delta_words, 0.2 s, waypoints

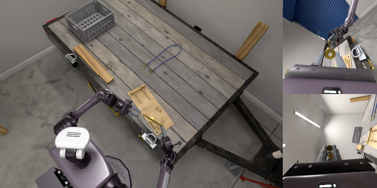R 199 1285 440, -31 -46 83, -4 88 47, 18. L 26 1233 521, 89 25 -38, -39 84 -38, 37. Base. Camera 2246, 3 88 48, 100 -4 0

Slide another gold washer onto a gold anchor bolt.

R up 1 tipaway 0 close 18 L right 9 down 2 away 2 cw 2 close 5
